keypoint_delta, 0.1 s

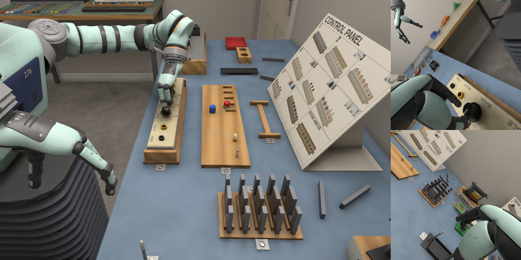R -163 261 245, 0 100 0, 100 0 -1, 81, tips 13 -10 103, 18 89 104, 3 90 105. L -80 377 640, 1 100 -3, 19 3 98, 10, tips 13 -23 104, 13 -54 105, 6 -37 54. Base. Camera 457, -1 59 81, 100 1 0

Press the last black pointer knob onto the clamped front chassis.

R500501500501499500501499500 L539490487497501497502501505t500500500i500500500m500500502 B500500500
